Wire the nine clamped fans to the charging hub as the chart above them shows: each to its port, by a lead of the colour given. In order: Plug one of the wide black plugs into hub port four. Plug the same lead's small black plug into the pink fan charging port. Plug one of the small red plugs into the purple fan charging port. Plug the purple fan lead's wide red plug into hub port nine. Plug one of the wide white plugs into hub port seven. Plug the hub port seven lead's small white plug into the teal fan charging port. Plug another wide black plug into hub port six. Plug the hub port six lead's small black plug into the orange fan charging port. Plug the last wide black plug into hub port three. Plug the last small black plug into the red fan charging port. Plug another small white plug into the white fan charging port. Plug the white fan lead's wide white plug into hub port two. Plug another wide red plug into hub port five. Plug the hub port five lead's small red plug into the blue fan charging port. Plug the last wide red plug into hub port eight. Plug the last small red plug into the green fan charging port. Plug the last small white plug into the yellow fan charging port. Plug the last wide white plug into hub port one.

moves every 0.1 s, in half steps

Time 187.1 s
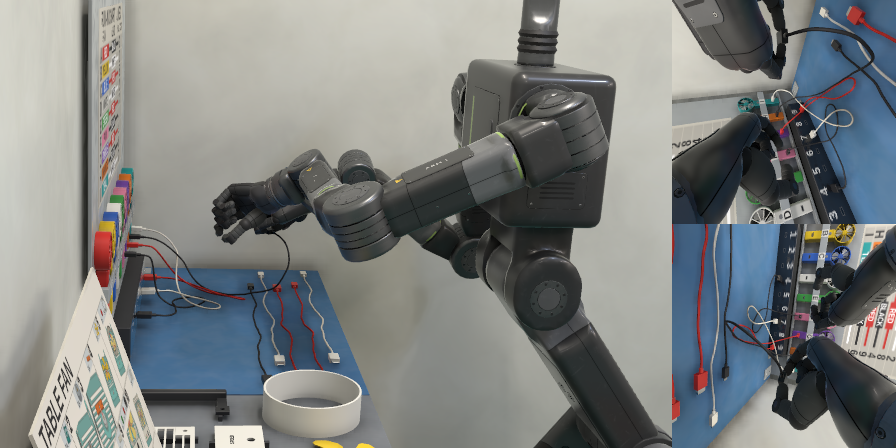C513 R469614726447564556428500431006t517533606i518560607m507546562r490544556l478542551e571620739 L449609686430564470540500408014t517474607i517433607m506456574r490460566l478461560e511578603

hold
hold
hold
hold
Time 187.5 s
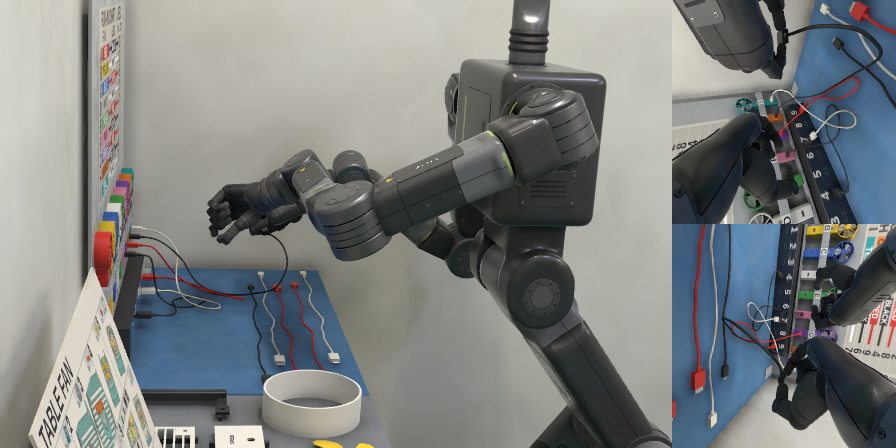C513 R467615727447564556428500431006t517533606i518560607m507546562r490544556l478542551e571620740 L447610687430565469540500408014t517474607i517433607m506456574r490460566l478461560e510578604

hold
hold
hold
R485502480500484500500 L515500462500484500500
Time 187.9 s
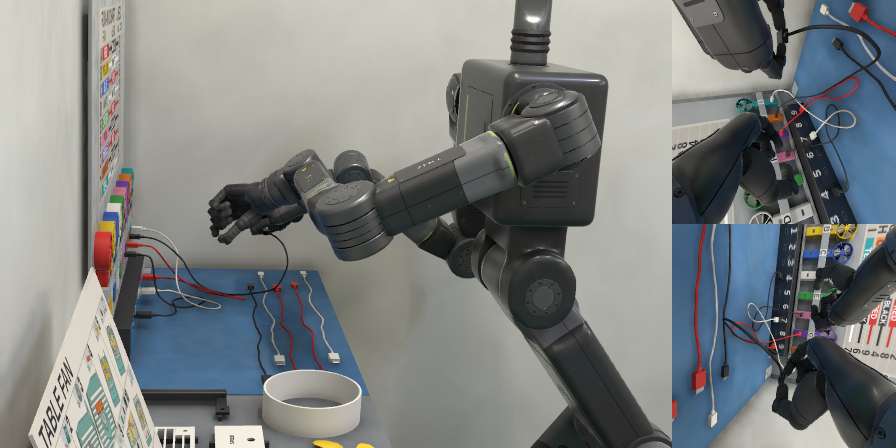C513 R467615726447564555428500431006t517533606i518560607m507546562r490544556l478542551e571620740 L448609687430565469540500409014t517474607i517433607m506456574r490460566l478461560e510578604

R470506459500470500500 L532500423500470500500
R459508447500460500500 L543502398500460500500
R459508447500458500500t501512494i503488493 L543500396500458500500
R459508451500458500500t501514493i503486492m500499501 L543502400500458500500e521518459
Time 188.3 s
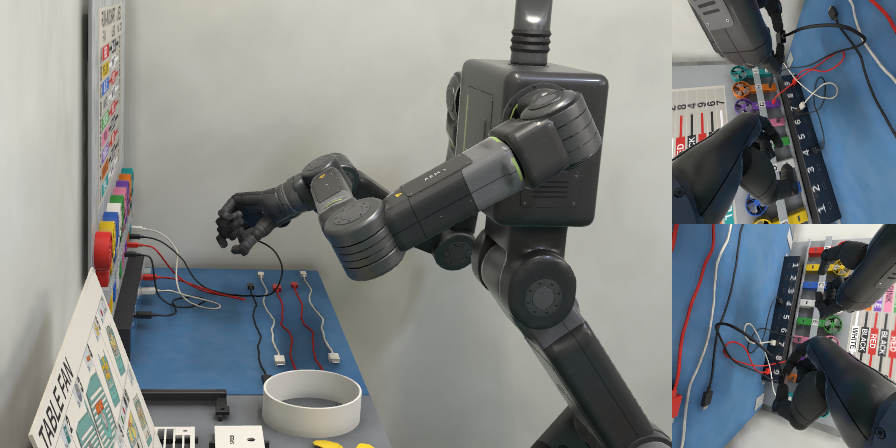C513 R459616716434564540448500415005t517533606i520560608m507546562r490544556l478542551e564618747 L456610668440565453562500422014t517474607i517433607m506456574r490460566l478461560e514582596

R459510451498458500500t502516491i503484490 L543502400500458500500e519514459
R457510451498458500500t502518490i501482488 L544502402498458500500
R459510449498458500500t502520488i502480486 L540502404498460500500
R459508449500458500500t503522487e439474530 L534500421498466500500
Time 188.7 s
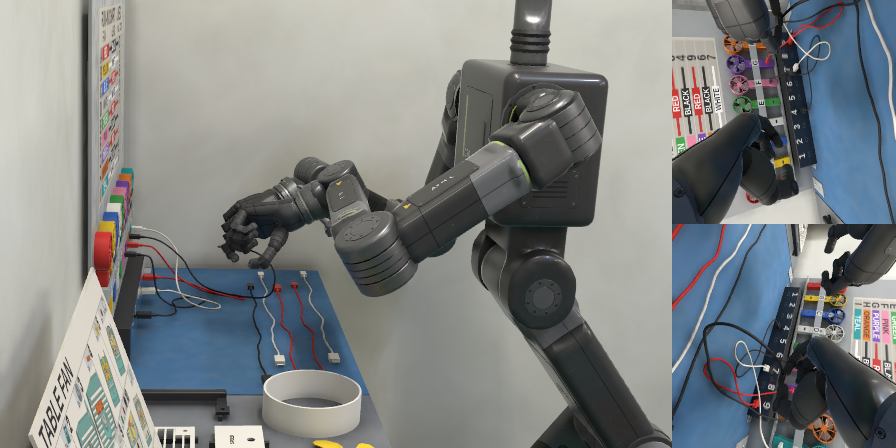C513 R451619706426564521473500404005t517533606i519560608m507545563r490544556l478542551e554614755 L464611649454565439580500440014t517474607i517433607m506456574r490459566l478461560e518585588

R459508447500458500500i504479485 L524500440500474500500
R457508449500458500500 L516500466
R457508451498458500500
R460510453498460500500 L501498496498498500500
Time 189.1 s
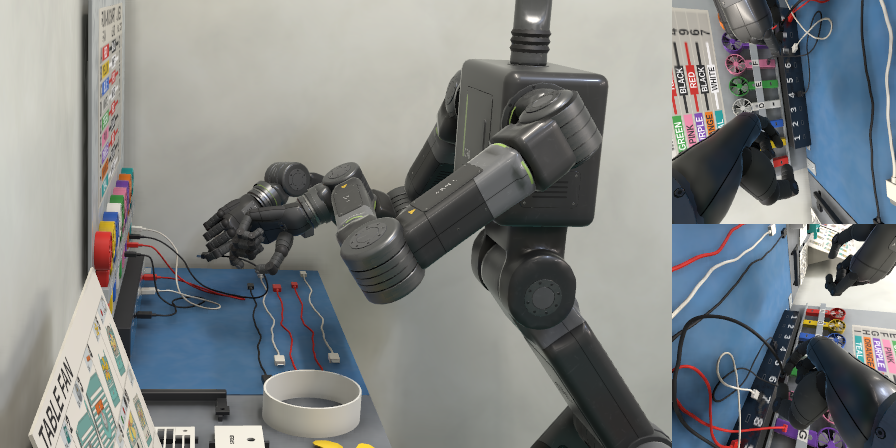C513 R442621696423564500500500400005t517533606i519560608m507545563r490544556l478542551e541609759 L467611643460565435585500447014t517474607i517433607m506456574r490459566l478461560e521587584

R458514453498462500500
R456528459500470500500
R453542468500478500500e455496464
R453560478t503520488i504481486
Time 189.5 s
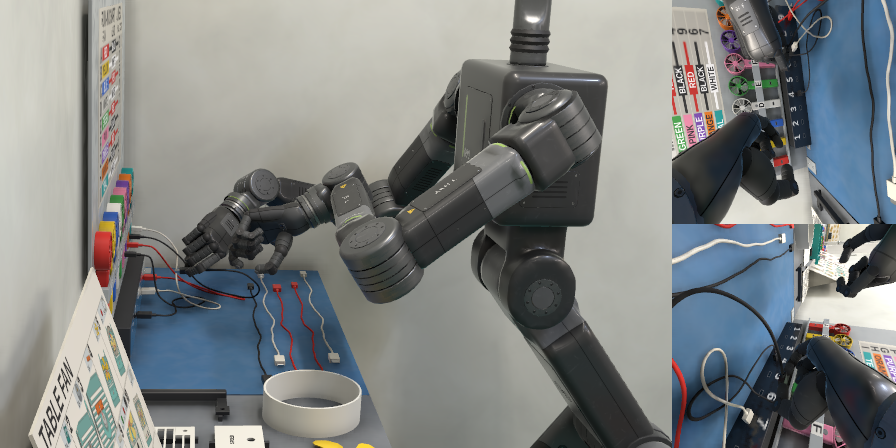C513 R433628688425564486519500402005t517533606i519560608m507545563r490544556l478542551e530605756 L467611643460564435585500448014t517474607i517433607m506456574r490459566l478461560e520587585

R452568486t502516491i503484490m500501499r500500499
R453562492t502514492i503486491
R455548494t502516491i503484490
R465526493t502518490i503482488
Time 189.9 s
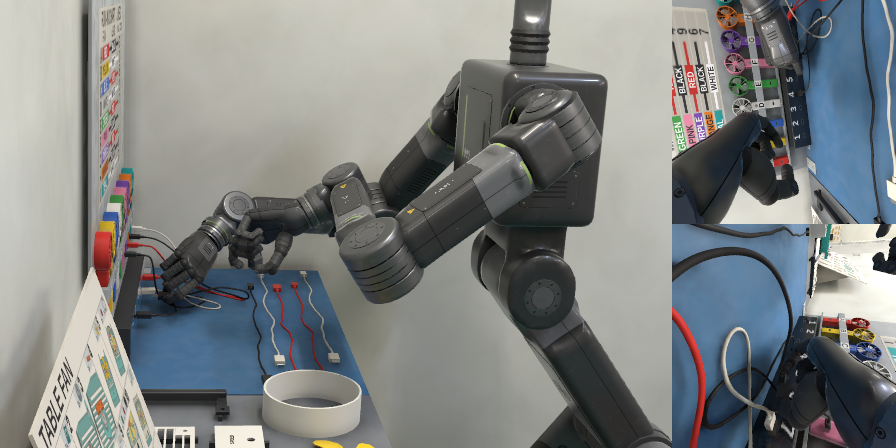C513 R423639687425565485519500402005t517533606i520560608m507546562r490544555l478542551e524605747 L467611643460564435585500448014t517474607i517433607m506456574r490460566l478461560e520587585

R479512495t503520488i503480486
R492500497t504523486i503478485
Rt503520489i503481488
Rt502516491i503484491m500500499l500500499
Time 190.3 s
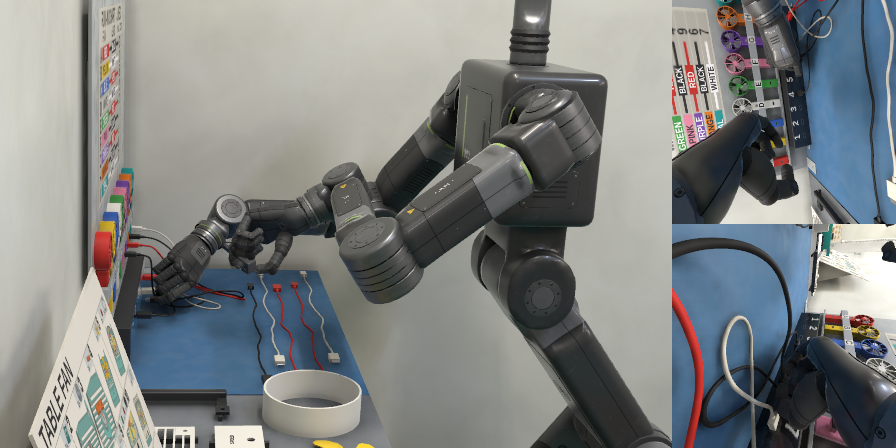C513 R421640686425564485519500402005t518533607i518560608m507546562r490543555l478542551e522605745 L467611643460564435585500448014t517474607i517433607m506456574r490459566l478461560e520587585

Rt501511494i502488494 L502498500
hold
Rm500500501l500500501
hold
hold
